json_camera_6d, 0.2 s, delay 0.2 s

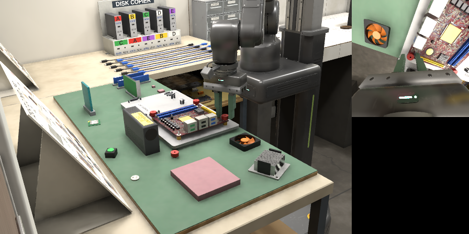R 141 -11 1037, 6 91 41, -84 -18 52, 27. Base. Camera 483, -6 -91 -41
{"arm": {"position": [0.141, -0.011, 1.037], "rotation": [-0.546, 0.371, -0.751, -0.836, -0.178, 0.519], "gripper": 0.027}, "base": [0.000, 0.000, 0.000]}

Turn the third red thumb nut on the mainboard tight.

{"arm": {"position": [0.141, -0.011, 1.037], "rotation": [0.319, 0.372, -0.872, -0.946, 0.182, -0.269], "gripper": 0.027}, "base": [0.000, 0.000, 0.000]}
